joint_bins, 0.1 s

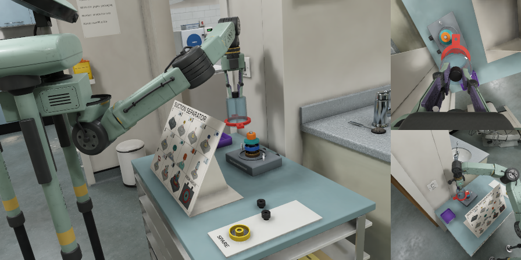R joints 22 117 -83 78 -65 102 -20, 736 200 276, 0 0 -100, -99 17 0, 24. Torso joints 608. Base. Camera 382 -971 547, 14 94 -32, 97 -19 -12

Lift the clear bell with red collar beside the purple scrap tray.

125 127 124 131 128 123 146 28 128 128 128 128
